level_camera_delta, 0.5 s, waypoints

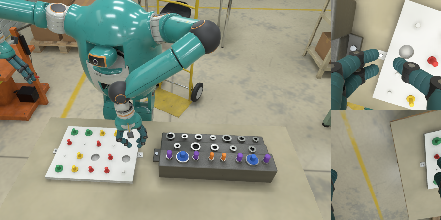R -579 554 774, 0 100 0, 97 0 -23, 126, tips 0 -75 146, 12 74 147, -12 74 147. L -116 711 572, 10 99 -4, -98 9 -19, 17, tips 0 18 145, 12 -17 146, -12 -16 146. Base. Camera 830, 0 69 73, 100 0 0

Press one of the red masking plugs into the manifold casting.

R500500500i500500500m500500500 L395539515500529499500t500500500i500500500m500500500 B500500500
